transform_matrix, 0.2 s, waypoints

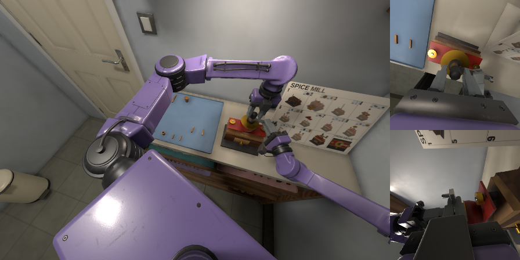R 573 14 179, 67 74 0, 0 1 -100, 7. L 547 75 212, 0 0 -100, 52 -85 0, 38. Base. Head 40 58. Camera 103 44 662, 41 34 -85, 64 -77 0
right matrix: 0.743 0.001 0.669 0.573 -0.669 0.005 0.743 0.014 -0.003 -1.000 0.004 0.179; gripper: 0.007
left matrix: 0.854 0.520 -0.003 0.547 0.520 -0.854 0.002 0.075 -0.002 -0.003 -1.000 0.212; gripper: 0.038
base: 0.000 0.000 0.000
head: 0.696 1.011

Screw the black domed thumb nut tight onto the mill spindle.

right matrix: 0.744 -0.001 0.668 0.573 -0.668 0.004 0.744 0.014 -0.003 -1.000 0.003 0.179; gripper: 0.000
left matrix: 0.402 0.916 -0.003 0.548 0.916 -0.402 0.000 0.075 -0.002 -0.003 -1.000 0.213
